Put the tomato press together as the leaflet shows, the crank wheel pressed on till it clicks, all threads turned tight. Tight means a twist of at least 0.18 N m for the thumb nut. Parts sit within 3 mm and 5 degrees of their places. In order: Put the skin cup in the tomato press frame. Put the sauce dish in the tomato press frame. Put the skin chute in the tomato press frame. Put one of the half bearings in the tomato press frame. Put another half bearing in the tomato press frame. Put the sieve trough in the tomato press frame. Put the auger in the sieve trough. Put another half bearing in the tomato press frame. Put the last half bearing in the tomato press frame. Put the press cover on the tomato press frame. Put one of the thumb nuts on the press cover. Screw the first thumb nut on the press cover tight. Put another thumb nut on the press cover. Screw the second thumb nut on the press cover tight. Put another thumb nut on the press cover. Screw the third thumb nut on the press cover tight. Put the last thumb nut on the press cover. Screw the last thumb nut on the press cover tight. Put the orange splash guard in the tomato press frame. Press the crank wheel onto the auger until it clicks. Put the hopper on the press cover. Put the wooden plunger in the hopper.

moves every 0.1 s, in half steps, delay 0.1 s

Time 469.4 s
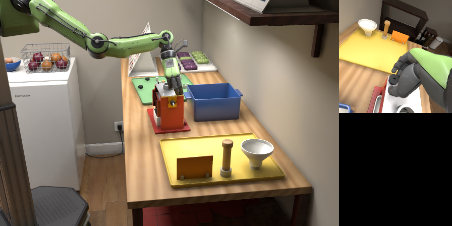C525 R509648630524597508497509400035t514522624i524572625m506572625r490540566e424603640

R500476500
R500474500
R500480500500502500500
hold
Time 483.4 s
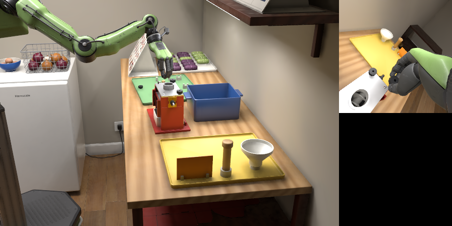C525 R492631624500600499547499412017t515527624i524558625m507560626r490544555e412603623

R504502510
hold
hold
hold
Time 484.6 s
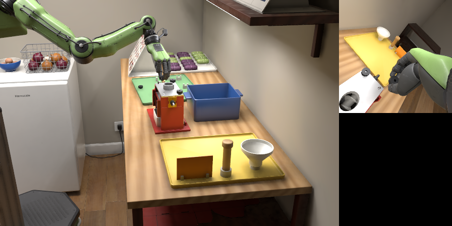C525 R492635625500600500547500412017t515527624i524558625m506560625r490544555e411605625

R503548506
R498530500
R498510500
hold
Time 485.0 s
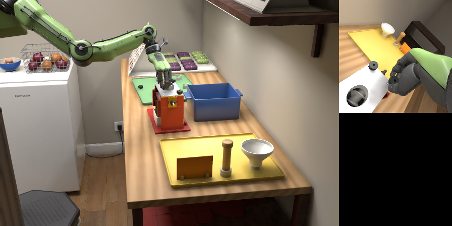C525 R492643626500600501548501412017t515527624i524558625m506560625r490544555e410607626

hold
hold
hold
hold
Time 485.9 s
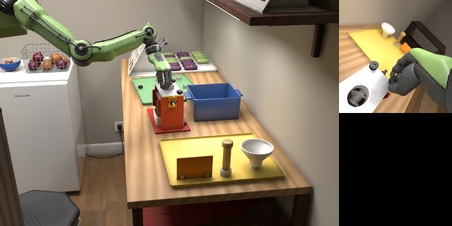C525 R493643627500600502548501412017t515527624i524558625m506560625r490544555e410607626

R501512496498496500500
R505522493498492502500
R503518495498494502500
R502506500
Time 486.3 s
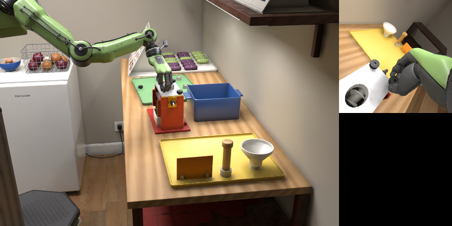C525 R493646625499600501551501414017t515527624i524558625m506560625r490544555e410607626

hold
hold
R498502502
Rt500522493
R500504500
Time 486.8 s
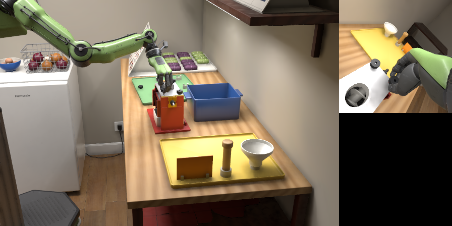C525 R493646626499600501551501414017t515527624i524558625m506560625r490544555e409608626

R500506500500498500500
R500510500
R500514502500498500500
R500510500
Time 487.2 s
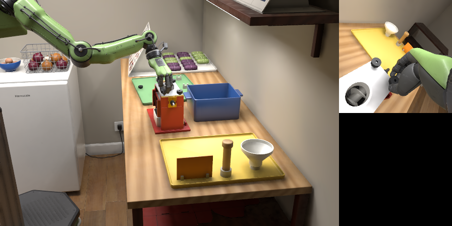C525 R493648626499600501552501415017t514527624i524558625m506561625r490544555e409608626

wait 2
Rt500511497i499496499m500494497
Rt500499500i500499500m500499500
Rt500499500i500502500m500501500
Rt500498500i500503500m500503500
Rt500497500i500504500m500504500
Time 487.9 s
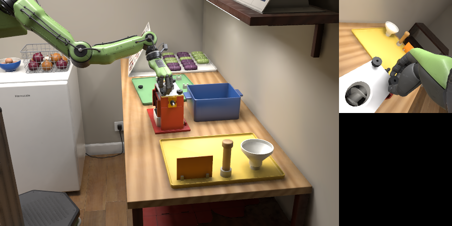C525 R493649626499600501552501415022t514524625i524560625m506562625r490544555e409608626

Rt500493500i500511500m500510500r500499502
Rt500494500i500510500r500499505
R500500502t500499500r500499505
Rr500499505
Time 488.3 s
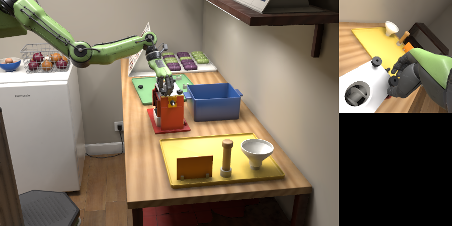C525 R493649625499600501552501415037t514519625i524571625m506571625r490542560e409609626

Rt501503500r500499505
Rr500499504
Rr500499504
Rr500499502
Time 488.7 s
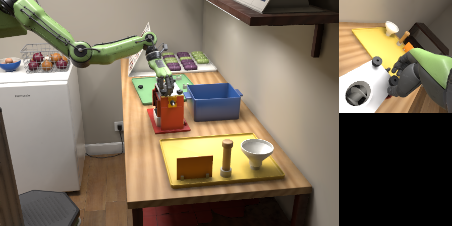C525 R493649626499600501552501415035t515522624i524571625m506572625r490541565e409609626

hold
hold
R503498522503498495500
R508498537507498493500
R500498526
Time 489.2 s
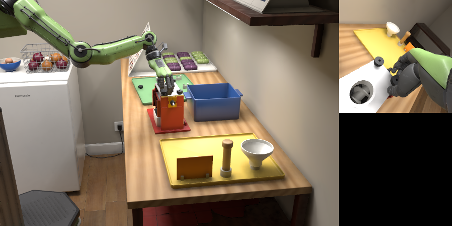C525 R494649630502600504553502415037t515522625i524571625m506575626r490540566e409609627

R492498503498500500500
R485500494497500505500m500495499
R481500493495502505500m500494499
R480500491495502505500m500493498
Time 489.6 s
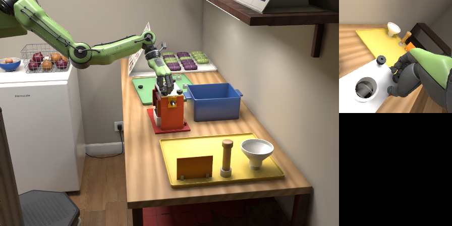C525 R492649629500600502553501415037t515522624i524571625m507576626r490540566e408610626

R480500489495502505500
R478500491495502505500i499499500m499493498
R480500491495502505500i498497500
R503500479i498495499m500499500
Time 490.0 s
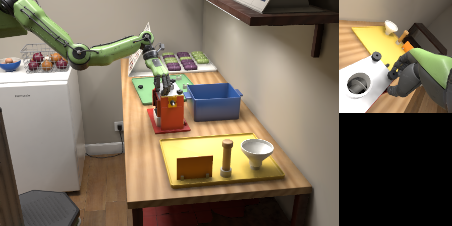C525 R488649626497600498552500414035t515522625i524575626m506568624r490540566e407611624

R525498468i498494499m500503501
R530498483502500498500i500497499
R523500504505498495500i501500500
R522500513505498493500i501501500m500501500
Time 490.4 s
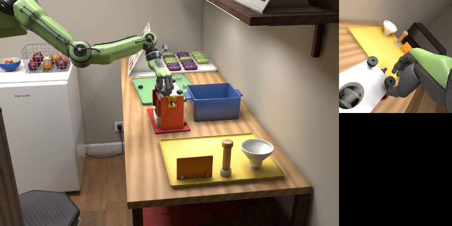C525 R493649624498600500552501415036t512520625i523570625m506571625r490540566e409608626

R522500513505500493500t503503500m500501500
R508500527505500493500
R492500542505500495500t503504499
R482500527502500500500t501501500
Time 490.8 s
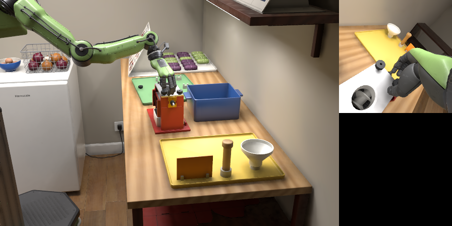C525 R495649629503600504553502415035t515522624i524571625m506572625r490540566e409609628

R482500503496500503500
R481500493495500505500t499499500
R481500493495502505500m500495499
R480500491495502505500m500494499
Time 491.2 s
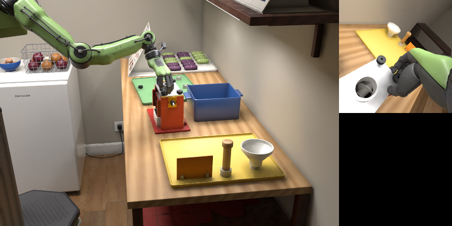C525 R492649629500600502553501415037t515522624i524572625m507576626r490540566e408610626

R482500489495502505500m500493498
R478500491495502505500m499494499
R480500491497502505500i499497500m499496499
R503500479m499500500
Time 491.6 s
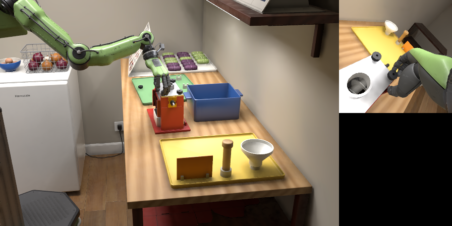C525 R488649627498600499552500414036t515522624i525576626m506569625r490540566e406611624

R526498470i498494499m500502500
R530498483502498498500i499497500m501503501
R523500504505498495500i500499500
R522500513505498493500i501501500
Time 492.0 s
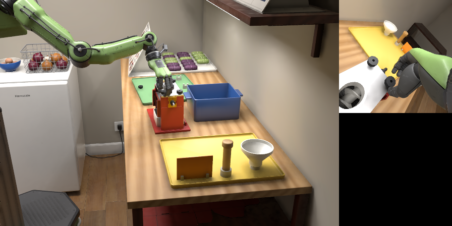C525 R493649624498600500552501415036t512520624i523570625m506572625r490540566e409608626

R522500511505500493500
R508500527505500493500t504503500
R492500542505500495500t504504500
R482500527502500500500t501502500
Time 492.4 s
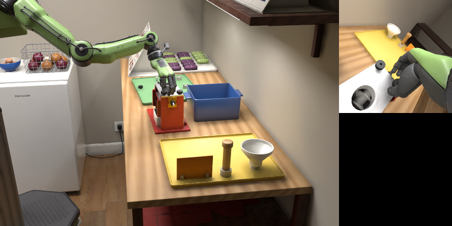C525 R495649629503600504553502415035t516522624i524571625m507572625r490540566e409609628

R482500503496500503500t499500500
R481500493495500505500m499497499
R478500491495502505500m498495498
R478500491495502505500m498494498
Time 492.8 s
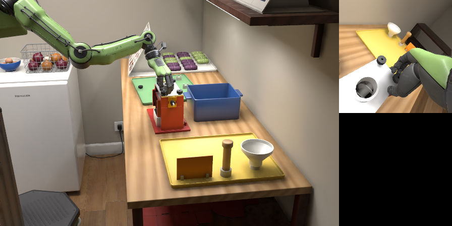C525 R492649629501600502553501415037t515522624i524572625m507576626r490540566e408610626

R482500491495502505500m499493498
R480500491495502505500m500494499
R480500491495502505500i499497500
R500500478i498495500m500500501
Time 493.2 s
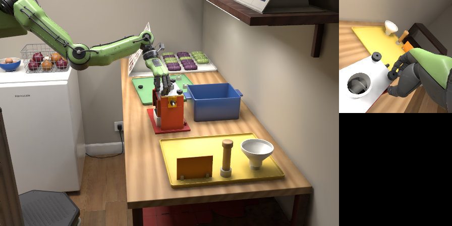C525 R489649627498600499552500415036t515522624i525576626m506569624r490540566e406611624

R525498468i498494500m500502501
R532498483504500497500m500503501
R523500506505500495500i500501500
R522500513505498493500t502502500
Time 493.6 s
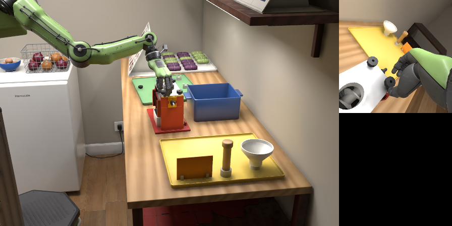C525 R494649624499600501552501415037t512519624i523571626m506572626r490540566e409608626

R522500511505498493500t504503500
R508500527505498495500
R490500542505500495500t503504500
R482500529502500498500t500501500
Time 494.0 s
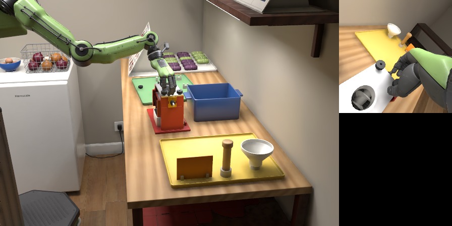C525 R495649629503600504553502415035t516522624i523572626m506572626r490540566e409609628

R482500503498500502500
R483500493495502505500t499499500m500497499
R478500491495502505500
R478500489495502505500m500494498
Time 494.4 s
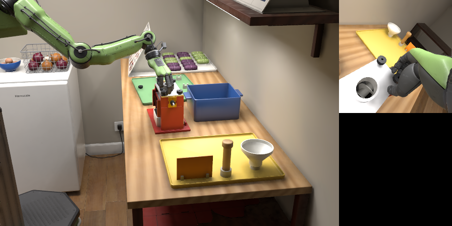C525 R492649629501600502553501415037t515522624i523572626m507576626r490540566e408610626

R480500489495502505500m500493498
R480500491495502507500i500498500
R483500493m500496499
R503500479i499495499m500501500
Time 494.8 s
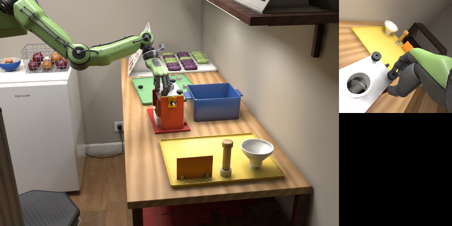C525 R489649627498600499552500415036t515522624i524576626m507569624r490540566e407611624

R523500466498500502500i499494499m500502501
R524498472m500503501
R511498490500500500500i501500500
Ri500501500
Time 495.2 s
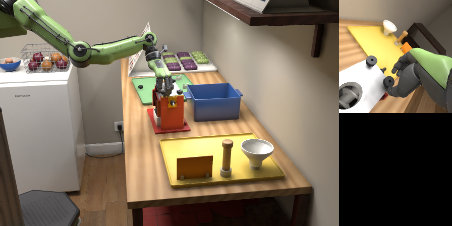C525 R492649622497600498552500415037t514519625i524570625m507572625r490540566e409608625

Rt501503500
R500500500
R507500507502500498500t502504499
R515500516505500495500
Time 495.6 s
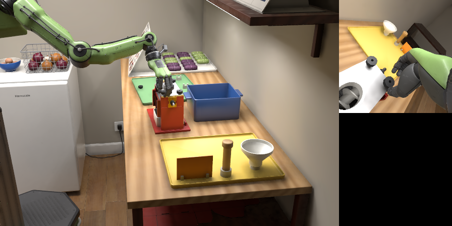C525 R493649623498600499552501415037t512520624i524571625m507572625r490540566e409608625

R521500515507498493500
R522500513505498493500t504505500
R510500527505500495500t505505500
R492500542505500495500t504506500
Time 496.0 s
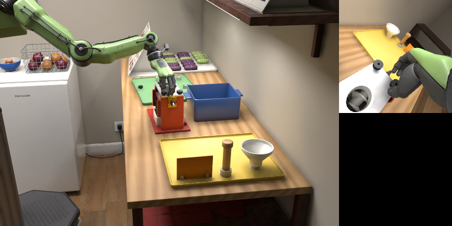C525 R496649627502600503553502415034t516523624i524571625m507572625r490540566e410608627

R482500529502500498500t500501500
R482500503498500502500t498498500
R483500493497502505500
R478500491495502505500m499495499
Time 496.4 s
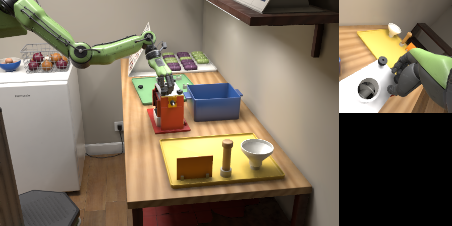C525 R493649630502600503553502415036t515523624i524571625m507576626r490540566e408610627

R478500489495502505500m499494499
R480500489495502505500m499493498
R480500491495502507500m499494498
R483500493m499496499
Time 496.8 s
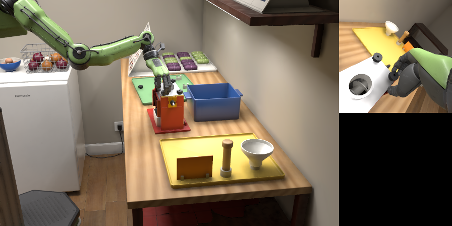C525 R489649627498600499552500415036t515522624i524576626m506570624r490540566e407610625

R503500479i499495499m500501500
R523500468i499494499m500502501
R529498481502500498500i500497500m501503501
R523498504505498495500i500500501
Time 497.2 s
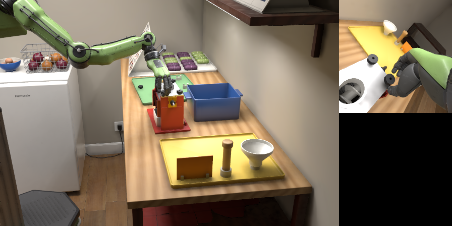C525 R493649623498600499552501415036t512520624i524570625m506571625r490540566e409608625

R522498513505498495500
R522500513505498493500t504503500i500501500
R508500527505500493500
R490500542505500495500t504504500
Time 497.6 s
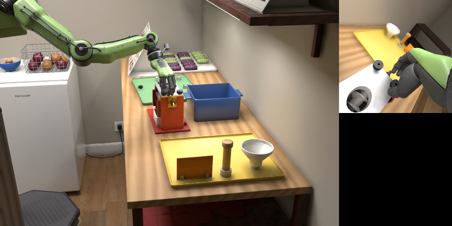C525 R496649627502600503553502415035t515521624i524571625m507572625r490540566e410608627

R482500529502500500500t501501500
R482500503498500502500t499500500
R483500493497502505500
R478500491495502505500m499495499
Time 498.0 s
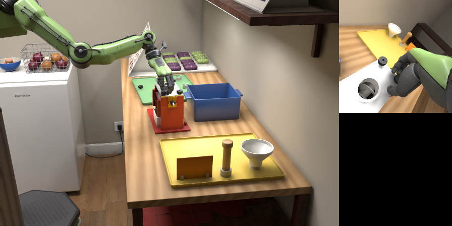C525 R493649630502600503553502415037t515522624i524572625m507576626r490540566e408610627

R478500489495502505500m498493499
R480500489495502505500m498492498
R478500491495502505500
R482500491495502505500m500496499
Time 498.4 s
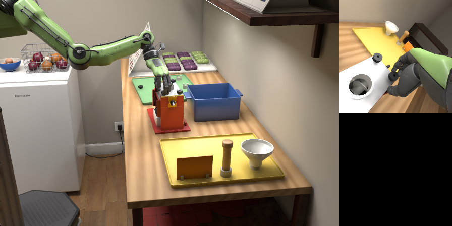C525 R489649627498600499552500415035t515522624i525576626m505569624r490540566e407611624

R503500479i499495499m501501500
R526500470500500502500i499494499m501503501
R530498483502498498500
R523500504505498495500i500500501
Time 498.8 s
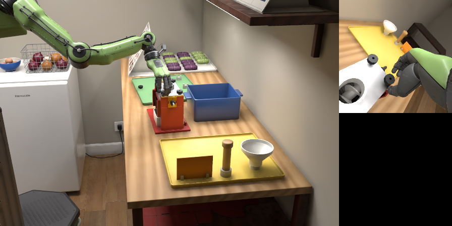C525 R493649623498600499552500415036t512520624i524570625m506571625r490540566e409608625

R522500513505498493500
R522500513507500493500t504502500i500501500
R508500527505500495500t504503500
R492500542505500495500t504504500
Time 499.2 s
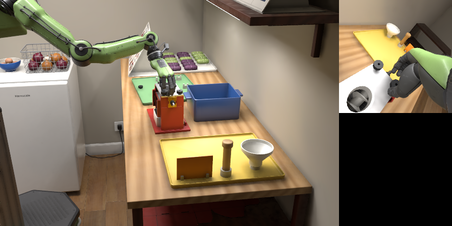C525 R496649627502600503553502415035t515521625i524571625m506572625r490540566e410608627

R482500527502500498500t500501500
R480498503496500503500
R480500491495500505500
R478500491495502505500m499495499
